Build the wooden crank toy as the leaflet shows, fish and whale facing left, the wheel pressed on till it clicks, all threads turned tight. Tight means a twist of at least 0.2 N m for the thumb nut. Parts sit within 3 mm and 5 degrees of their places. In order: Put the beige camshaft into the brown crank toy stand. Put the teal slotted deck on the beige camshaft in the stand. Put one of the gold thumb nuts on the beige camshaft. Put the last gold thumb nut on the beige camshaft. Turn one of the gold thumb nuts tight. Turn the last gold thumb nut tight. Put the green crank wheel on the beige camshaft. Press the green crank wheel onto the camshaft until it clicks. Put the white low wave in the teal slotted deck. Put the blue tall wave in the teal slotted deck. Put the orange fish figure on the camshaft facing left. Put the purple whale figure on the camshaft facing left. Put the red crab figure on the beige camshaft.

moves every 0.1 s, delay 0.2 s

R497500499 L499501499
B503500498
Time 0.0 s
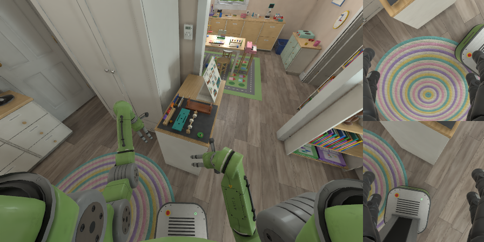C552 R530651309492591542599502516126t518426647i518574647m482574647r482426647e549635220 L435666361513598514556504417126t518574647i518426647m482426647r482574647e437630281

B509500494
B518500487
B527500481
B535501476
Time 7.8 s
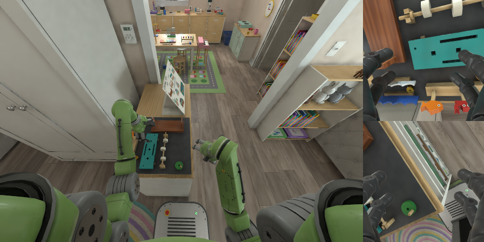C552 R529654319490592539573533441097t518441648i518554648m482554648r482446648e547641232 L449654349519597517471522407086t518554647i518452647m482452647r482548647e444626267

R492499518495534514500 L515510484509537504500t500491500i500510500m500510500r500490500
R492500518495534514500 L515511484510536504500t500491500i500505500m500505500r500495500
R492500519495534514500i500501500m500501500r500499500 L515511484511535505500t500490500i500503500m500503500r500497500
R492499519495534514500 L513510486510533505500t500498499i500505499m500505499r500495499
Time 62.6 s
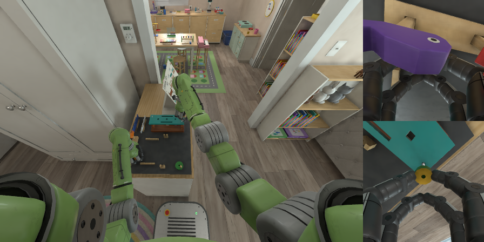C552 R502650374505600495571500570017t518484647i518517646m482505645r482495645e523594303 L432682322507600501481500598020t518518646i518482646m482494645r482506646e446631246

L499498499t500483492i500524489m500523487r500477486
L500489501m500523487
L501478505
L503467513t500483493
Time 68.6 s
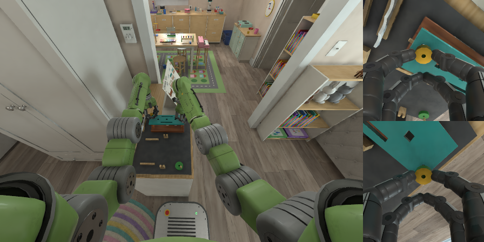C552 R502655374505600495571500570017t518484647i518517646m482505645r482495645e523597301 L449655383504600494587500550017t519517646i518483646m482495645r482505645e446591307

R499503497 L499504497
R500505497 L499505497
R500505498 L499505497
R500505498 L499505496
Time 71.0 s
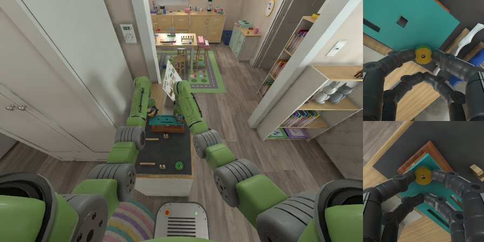C552 R496659380495600505428500431017t518484647i518517646m482505645r482495645e523609303 L445659391497600506410500456017t519516646i518483646m482495645r482505645e447606307

R508499498500556500500 L507500495500556500500i502524489
R508499496500555500500 L507499493500556500500i502524489
R507499495500555499500 L507500492500556500500i502524489
R507499493500555499500 L505500491500556499500i502524489
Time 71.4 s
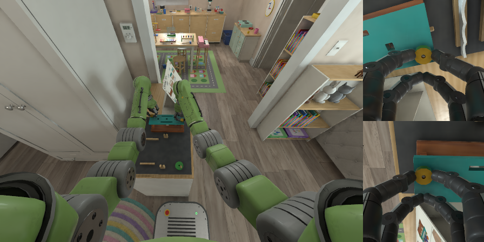C552 R500658381500600507400500507017t518484646i518517646m482505645r482495645e523608302 L449658391502600506408500538017t519516646i518483646m482495645r482505645e446609308

R506499491501555500500 L504500490500556499500i502524489
R505499490500555500500 L502499489500556500500i502524489
R503499490500555499500 L501499488500556500500i502524489
R502499489500555499500 L499499488500556499500i502524489
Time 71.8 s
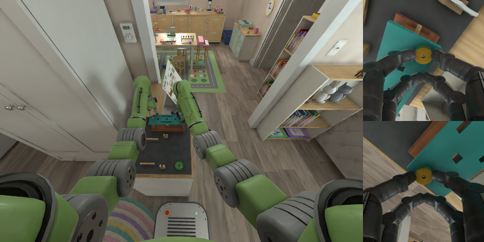C552 R503658379505600505438500578017t518484646i518517646m482505645r482495645e523610302 L451658388507600502467500594017t519516646i518483646m482495645r482505645e446609308

R500499489500554499500 L498499488500554499500i502524489
R499499490500545500500 L497499490500545500500i502524489
R499499492500533500500 L497499492500534500500i502524489
R499499494500518500500 L498499493500519500500i502524489
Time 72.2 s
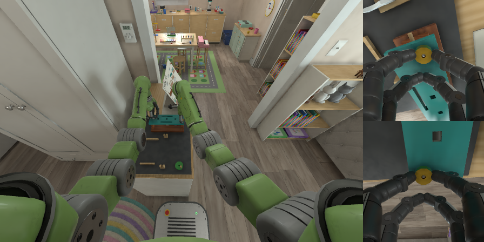C552 R504658376508600499513500599017t518484646i518517646m482505645r482495645e523610303 L451658385506600497546500589017t519516646i518483646m482495645r482505645e446610308

R500499496500506500500 Li502524489
L499499496i502524489
Li502524489
Rt501514494i499480492m500483491r500517491 Lt499487495i502518493m500518491r500482491
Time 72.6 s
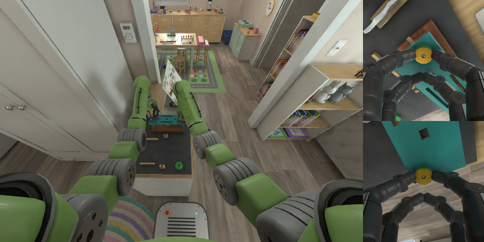C552 R503658375507600497536500593017t518484646i518517646m482505645r482495645e523610303 L451658384505600495566500575017t519516646i518483646m482495645r482505645e446610308

Rt500505498i500493498m500494497r500506497 Lt500496498i501506498m500506497r500494497
Rt500499500i500501500m500501500r500499500 L499499496500500499500t500501500i500499500m500499500r500501500
R499499496500501499500m500501500r500499500 Lt500501500i500499500m500499500r500501500
Rt500499500i500502500m500501500r500499500 L499499496500500500500t500501500i500499500m500499500r500501500
R500499497500500500500t500498500i500502500m500502500r500498500 Lt500502500i500498500m500498500r500502500
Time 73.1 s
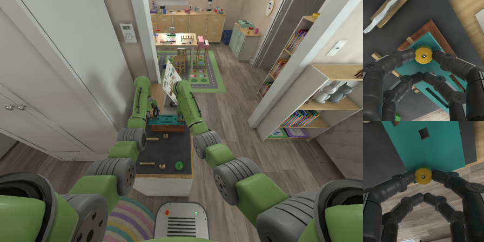C552 R503658375506600497535500594020t518483647i518518647m482506646r482494646e523610303 L450658384506600495566500575020t519518646i518482646m482494645r482506646e446610308

R500499497t500494500i500505500m500507500r500493500 Lt500506500i500494500m500493500r500507500
Rt500491500i500509500m500516501r500484501 Lt500509500i500492500m500484500r500516500
R500499497500498500500t500494500i500506500m500515501r500485501 L500500496500498500500t500506500i500494500r500515500
R501499498500487500500t500498500i500502500 L500500497500488500500t500502500i500498500m500489501r500511501
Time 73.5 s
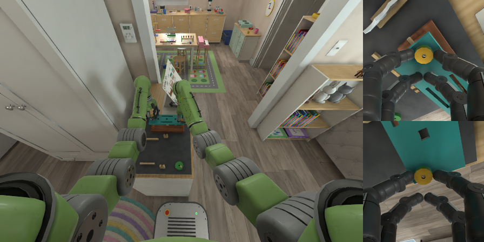C552 R503658375507600497536500593026t518480647i518521647m482509646r482491646e523610303 L450658384505600495566500575026t519521646i518479646m482491646r482509646e446610308

R501499500500472500500t500501500i500498500m500505500r500495500 L501500499500474500500t500498500i500501500
R501500503500457500500 L502499502500460499500
R500500505500447500500i500499500 L502499503500450500500r500501500
R498500505500443500500r500499500 L500500504500446500500r500501500
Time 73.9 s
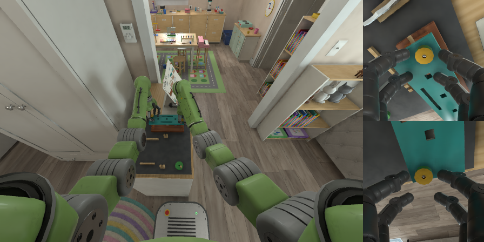C552 R504658376507600499516500599036t518474647i518526647m482524647r482476647e523610303 L451658385506600496550500587036t519526646i518474646m482476646r482524647e446610308

R496500504500442500500 L499500504500446500500
R494499503501442500500 L496499504500445500500
R493499502501442500500 L495500503500445500500
R492500500500441500500 L494500502500445500500
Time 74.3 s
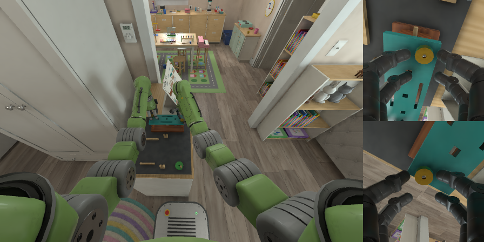C552 R503659379505600504438501578035t518475647i518525647m482525647r482475647e523609303 L451659388507600501475500597034t519525646i518475646m482476647r482525647e446609308

R492500499500441500500 L493500501500446500500
R492499497500442500500 L492500500501446500500
R492499496500442500500 L492500499501445500500
R492499494500442500500 L492500497500445500500
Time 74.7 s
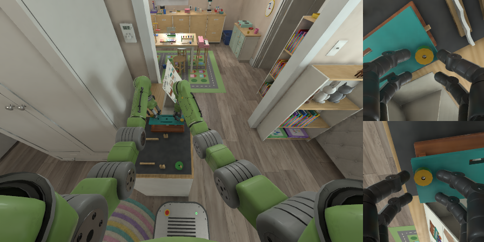C552 R499659381500600507400500502035t518475647i518525647m482525647r482475647e523608303 L449659390503600506412500547034t519525646i518475646m482476647r482525647e446607308

R493500492500442500500 L492499496500445500500
R495500491500441500500 L492500494500445500500
R496500490500441500500 L493500493500445499500
R498500489500442500500 L494500491500445499500
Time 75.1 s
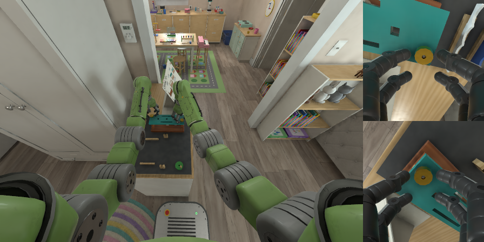C552 R496658380495600504434500425035t518475647i518525647m482525647r482475647e523607303 L446658391498600506406500467034t519525646i518475646m482476647r482525647e446605307

R499500489500442500500 L494500490500445500500
R501500489500441500500 L496500490500446500500
R503499490500441500500 L498500489500445500500
R505499490500442500500 L500500489500445500500
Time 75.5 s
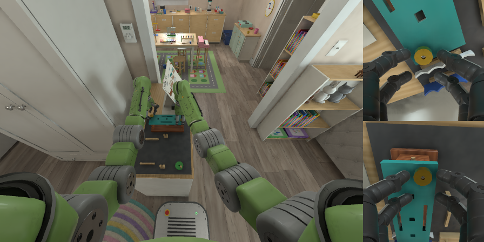C552 R495659376494600499515500401035t518475647i518525647m482525647r482475647e523605302 L443659388494600503460500408034t519525646i518475646m482476647r482525647e446602307

R506500491500442500500 L501500489500445500500
R507500493500441500500 L502500490500445500500
R508500495500441500500 L504500490500445500500
R508500497500442500500 L505500492500445500500
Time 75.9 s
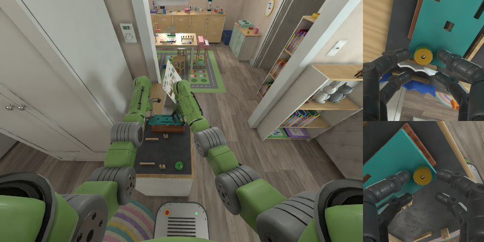C552 R497658373497600494586500449035t518475647i518525647m482525647r482475647e523601301 L443658385494600497540500408034t519525646i518475646m482476647r482525647e446597307

R508500499500444500500 L506500493500446499500
R506499500500453499500 L506500495500446499500
R504499500500464499500 L506500496500447500500
R501500498500480500500 L505500496500455500500
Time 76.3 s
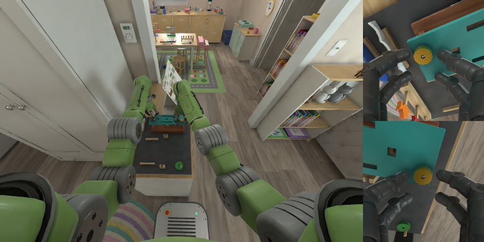C552 R501658373502600493595500532035t518475647i518525647m482525647r482475647e523597301 L446659383498600493594500467034t519525646i518475646m482476647r482525647e446590307

R500500497 L504500497500467500500
R500500497 L502500497500482500500
hold
hold
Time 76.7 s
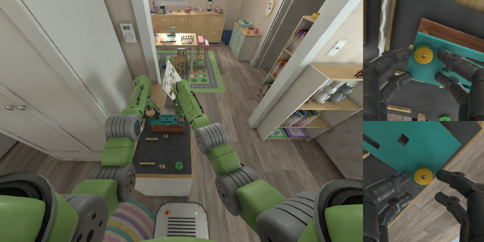C552 R502658373504600494578500562035t518475647i518525647m482525647r482475647e523595301 L449659383502600493595500532034t519525646i518475646m482476647r482525647e446587307

hold
R499500497500499500500t500505500i500495500m500495500r500505500 L498500496t500496500i500504500m500505500r500495500e502502509
R500499497500498500500e502498508 Le502505509
R500499497t500505500i500494500m500495500r500505500e502495507 L498500496t500496500i500504500m500505500r500495500
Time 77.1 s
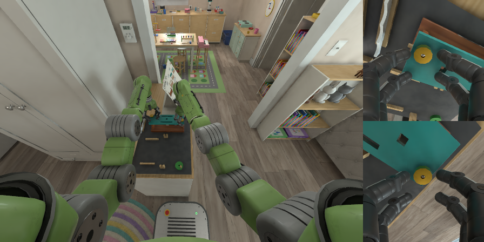C552 R502658373504600494579500562035t518475647i518525647m482525647r482475647e523595301 L449659383503600493593500537034t519525646i518475646m482476647r482525647e447587307

Rt500505500i500494500m500495500r500505500e502496508 Lt500496500i500504500m500505500r500494500
Rt500505500i500495500m500495500r500505500 Lt500496500i500504500m500505500r500495500
Rt500503500i500498500m500495500r500505500 L499501496500501499500t500496500i500504500m500505500r500494500
Rt500500499i500500499m500495500r500505500 Lt500501500i500501500m500505500r500494500
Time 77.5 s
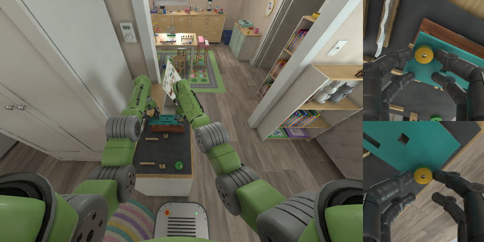C552 R502658373504600494577500563023t518481647i518519647m482519647r482480647e523594301 L449658383502600493593500537025t519520646i518479646m482481647r482519647e446588307

Rm500495500r500505500 Li500499500m500505500r500494500
Rm500495500r500505500 Lm500505500r500494500
Rm500495500r500505500 Lm500505500r500494500
Rm500495500r500505500 Lm500505500r500494500
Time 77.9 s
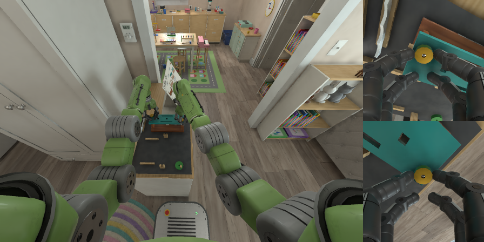C552 R502658373504600494577500563022t518481647i518519647m482513647r482486647e523594301 L449658383503600493593499536024t519520647i518480647m482487647r482512647e446588307

Rt501500500m500495500r500505500 Lm500505500
R499500497500501500500m500497500 Lt500499500i500502500m500502499r500498499
Rt500507498i500490497m500491496r500509496 Lt500491497i500512496m500511494r500489494
Rt500514495i500480492m500482490r500518490 L499500497500501500500t500498500i500502500m500503499r500498499
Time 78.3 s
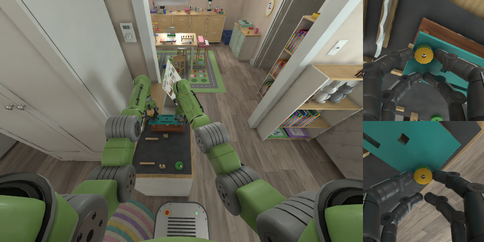C552 R502658373504600494578500563023t518481646i518519646m482508647r482492647e523594301 L449658383503600493593499536025t519520647i518480647m482492647r482506647e446588307

Rt500518492i500474488m500476485r500524485 Lt500497499i500504499m500505498r500495498
Lt500491497i500514495m500514494r500485493
R499499497500502499500t500517492i500474488m500476486r500523486 L499500496500502500500t500484493i500524489m500523487r500476486
R498499496500514499500t499517493 L497500496500513500500t500483492i500526488m500525485r500474484
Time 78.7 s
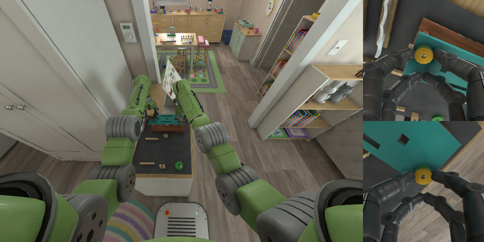C552 R502658373504600494578500562018t519483646i518517646m482505646r482495646e523594302 L449658383503600493594500535022t519519647i518481647m482493646r482506647e446588307

R496499495501527500500 L495500496501527500500t500483493
R494499495501542500500t500517493 L493499496501542500500m500525486r500475485
R493499495500553500500 L492499497501553500500
R492499497500557500500 L491499499500558500500
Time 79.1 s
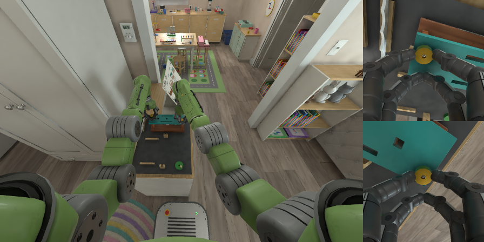C552 R501658373503600494589500545017t518483646i518517646m482505645r482495645e523595301 L448658382501600493599500516019t519517646i518483646m482494646r482504646e446589307

R492499499501558500500 L491499500500559500500
R492499501501558499500 L493499502500559500500
R493500502500558499500 L494499503501559500500
R494499503500559500500 L496499504501559499500
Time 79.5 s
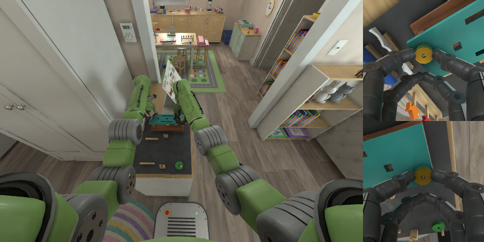C552 R498658373498600493594500465017t518483646i518517646m482505645r482495645e523600301 L444658383496600494578500437018t519517646i518483646m482494646r482504646e446594307

R496499504501559500500 L498500505500559499500
R498499505501558500500 L500499505500559500500
R499499505500558500500 L501499504501559500500
R501499505500559500500 L503499504501559500500
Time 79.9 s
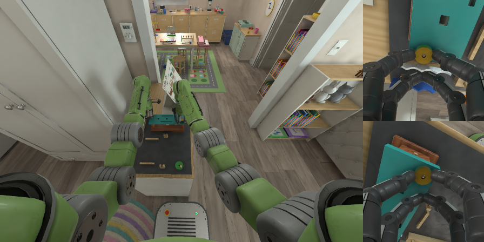C552 R495658375494600498532500405017t518483646i518517646m482505645r482495645e523604302 L443658387494600500501500400018t519517646i518483646m482494646r482504646e446599307

R503499505500559499500 L505499503500559500500
R504499504500559499500 L506499501500559500500
R505499503500558499500 L506499500500559499500
R507499501500558500500 L507499498500559499500
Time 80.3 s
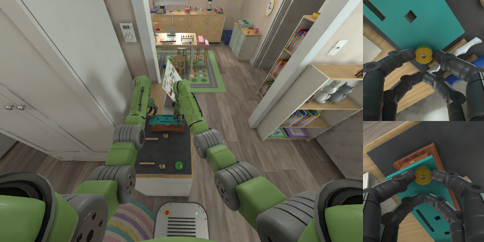C552 R496658379494600503448500415017t518483646i518517646m482505645r482495645e523607302 L444658390495600505423500436018t519517646i518483646m482494646r482504646e446602307

R507499499501558500500 L507499497500559500500
R508499497500559499500 L507499494501559500500
R508499496500559499500i499475489 L506498492501559499500
R508499494500559500500 L505499491500559499500
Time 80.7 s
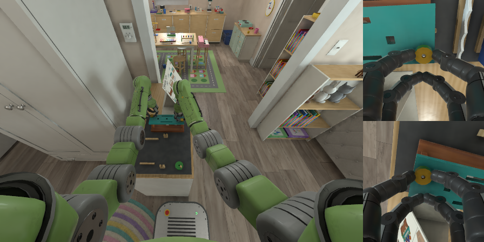C552 R499658381499600507401500485017t518483646i518517646m482505645r482495645e523609302 L448658391501600506402500519018t519517646i518483646m482494646r482504646e446604307

R507499492500558500500 L504499491500559500500
R506499491500558499500 L503499489500559500500
R504498490500558499500i499474489 L501498488500559500500
R503498489500558500500i499474489 L499498489500559500500
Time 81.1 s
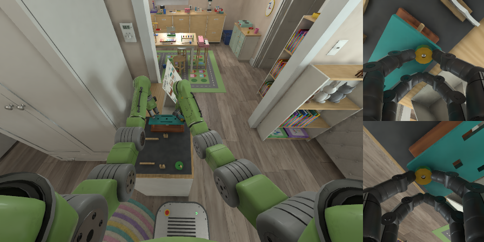C552 R502658380504600505426500567017t518484646i518517646m482505645r482495645e523609302 L451658389507600503453500588018t519517646i518483646m482494646r482504646e446606307

R501499488500557500500i499475489 L497498489500557500500
R500498490500548499500i499475488 L497499490500547500500
R500498491500535499500i499475488 L497498491500535500500
R500499493500519500500i499475488 L498498493500520500500
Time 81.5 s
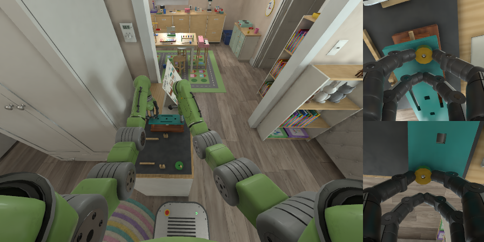C552 R504658376507600500503500600017t519483646i518517646m482505645r482495645e523610302 L451658385507600497537500593018t519517646i518483646m482494646r482504646e446607308

Ri499475488
R500498497500501500500i498475488
Ri498475488
Ri498475488
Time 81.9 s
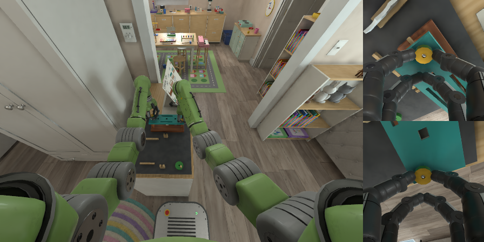C552 R504658375507600497536500593017t519483646i518517646m482505645r482495645e523610303 L450658383505600495566500575018t519517646i518483646m482494646r482504646e446608308

Ri498475488
Ri498475488
Ri498475488 L499498497
R501498497i498475488 L499498498
Ri498475488
Ri498475488
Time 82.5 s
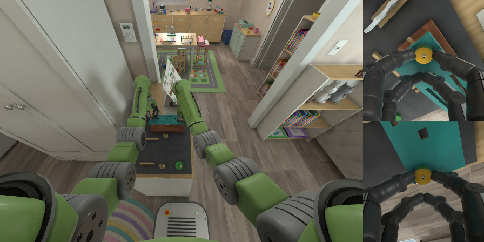C552 R503658375507600497536500593017t519483646i518516646m482505645r482495645e523610303 L450658384505600495566500575018t519517646i518483646m482494646r482504646e446608308

Ri498475488
Ri498475488
Rt500509497i499487495m500488494r500512494 Lt500491497i500513496m500513494r500487494
Rt500499500i500499500m500499500r500501500 Lt500499500i500501500m500501500r500499500
Ri500501500m500501500r500499500 Lt500501500i500499500m500499500r500501500
Rt500499500i500502500m500501500r500499500 Lt500501499i500499499m500499499r500501499
Rt500499499i500502499m500502499r500499499 Lt500502499i500499499m500498499r500501499
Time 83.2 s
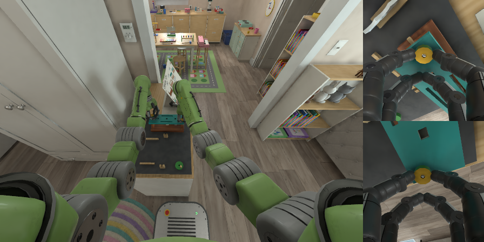C552 R504658375507600497536500593019t519482647i518517646m482506646r482494646e523610303 L450658384505600495566500575020t519518646i518482646m482494646r482505647e446607308

R500499496t500498500i500503500r500498500 Lt500502500i500498500m500498500r500502500
Rt500491500i500508500m500513500r500487500 Lt500509500i500491500m500487500r500512500
Rm500516501r500484501 Lt500508501m500484501r500518501
R500499498500493500500t500495500i500504500m500514501 L500500498500493500500t500504500i500495500r500515500
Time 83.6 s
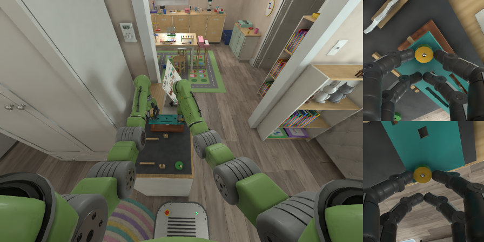C552 R504658375507600497536500593024t519480646i518519646m482508645r482492646e523610303 L450657384505600495566500575024t519521646i518480646m482491646r482507646e446607308

R500499500500481500500t500501500m500508501r500492501 L501500499500480500500t500499500i500500501r500509500
R500499502500467500500t500503500r500496500 L502500501500466500500t500497500i500502501
R500500503500455500500m500502500 L502500503500453500500i500502500
R499500504500448500500 L501500504500445499500r500501500
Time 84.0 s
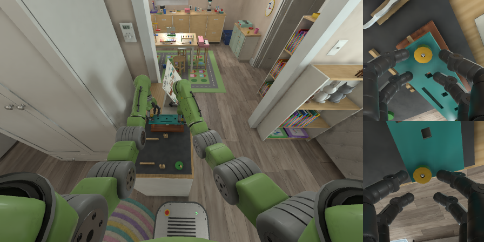C552 R504658376507600498523500597037t519472647i518526646m482523646r482477647e523610303 L451657385506600496555500584038t519527646i518473646m482476647r482523647e446607308

R498500504500445500500 L499500505500443500500
R496499503500445500500 L497500505500442500500
R494500503501445500500 L495499504501442500500
R493499502501445500500 L494500502500443500500
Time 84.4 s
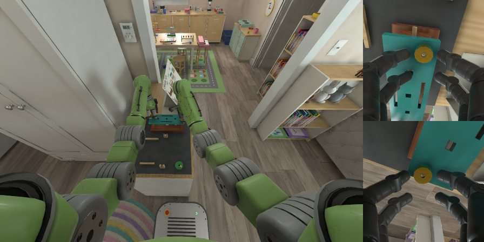C552 R503658379506600503452500588035t519475647i518526646m482525647r482475647e523609303 L451658388507600501481501598034t519525646i518475646m482475647r482525646e446605308

R493499500500445500500 L493500502500443500500
R492499499500445500500 L492499501500442500500e503492508
R492500497500445500500 L491500499500442500500
R492500495500445500500 L491500497500443500500
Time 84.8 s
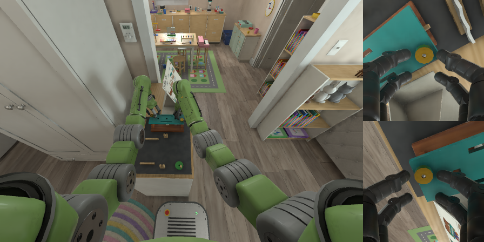C552 R500658381502600507403500524035t519475647i518526646m482525646r482475647e523608303 L449658391504600506413500549033t519525646i518475646m482475647r482525646e446603308

R493500494500446500500 L491500495500443500500
R494499493500446500500 L492500493500443500500
R495499492500445500500 L493500492500443500500
R496500490500445500500 L494500491500442500500
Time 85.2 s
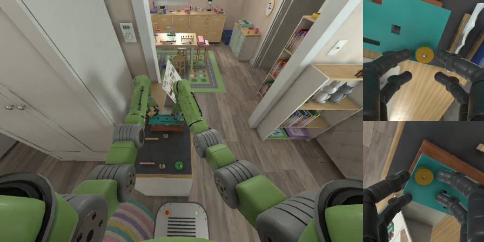C552 R497658381496600505417500445035t519475647i518526646m482525646r482475647e523607303 L446658391498600506406500466033t519525646i518475646m482475647r482525646e446601308

R497500489500445500500 L495500490500442500500
R498500490500445500500 L497500489500442500500
R500500490500445500500e501491507 L498500488500443500500e503491509
R502500490500445500500e503494508 L500500488500443500500e503495509
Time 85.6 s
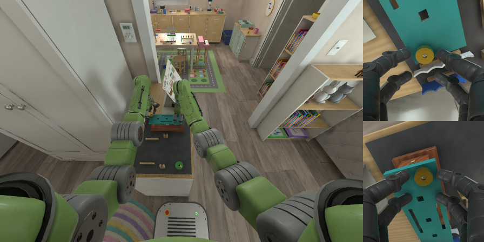C552 R495658378493600501484500401035t519475647i518526646m482525646r482475647e523606303 L443658389494600502465500406033t519525646i518475646m482475647r482525646e446597307

R504499490500445500500e503496507 L501500489500442500500e503496509
R505499491500445500500e503496506 L503500490500442500500e503496510
R506500492500445500500e503496508 L505500491500443500500e503494510
R507500494500445500500e503496506 L506500492500443500500e503495510
